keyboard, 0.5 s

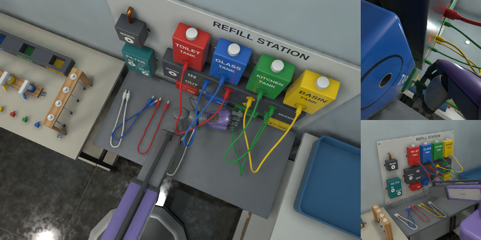R 223 1127 304, 83 56 3, 56 -82 -14, 0, tips 20 36 105, 19 57 103, 7 32 69, -8 29 64, -17 31 56. Base. Camera 2017, -1 97 25, 100 1 0

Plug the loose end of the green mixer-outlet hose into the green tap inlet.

> d3 r2 w8 q1
